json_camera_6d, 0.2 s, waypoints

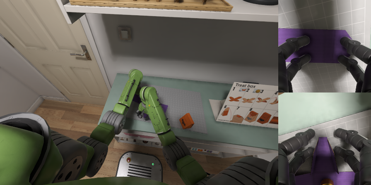R 39 171 743, -4 65 76, -89 -36 26, 32, tips 19 -23 147, 18 25 147, -18 26 147, -18 -28 147. L -21 41 848, 1 59 81, -90 -36 26, 50, tips 18 33 146, 18 -33 146, -18 -33 146, -18 33 146. Base. Camera 1530, 0 -59 -81
{"right": {"position": [0.039, 0.171, 0.743], "rotation": [-0.444, 0.667, -0.599, -0.895, -0.362, 0.261], "gripper": 0.032, "thumb": [0.019, -0.023, 0.147], "index": [0.018, 0.025, 0.147], "middle": [-0.018, 0.026, 0.147], "ring": [-0.018, -0.028, 0.147]}, "left": {"position": [-0.021, 0.041, 0.848], "rotation": [-0.443, 0.728, -0.524, -0.897, -0.356, 0.263], "gripper": 0.050, "thumb": [0.018, 0.033, 0.146], "index": [0.018, -0.033, 0.146], "middle": [-0.018, -0.033, 0.146], "ring": [-0.018, 0.033, 0.146]}, "base": [0.000, 0.000, 0.000]}

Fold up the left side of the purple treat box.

{"right": {"position": [0.042, 0.155, 0.733], "rotation": [-0.445, 0.677, -0.586, -0.895, -0.361, 0.262], "gripper": 0.021, "thumb": [0.019, -0.017, 0.147], "index": [0.018, 0.019, 0.147], "middle": [-0.018, 0.021, 0.147], "ring": [-0.018, -0.022, 0.147]}, "left": {"position": [-0.021, 0.045, 0.850], "rotation": [-0.442, 0.727, -0.525, -0.897, -0.357, 0.261], "gripper": 0.054, "thumb": [0.018, 0.033, 0.146], "index": [0.018, -0.037, 0.147], "middle": [-0.018, -0.033, 0.147], "ring": [-0.018, 0.033, 0.147]}, "base": [0.000, 0.000, 0.000]}
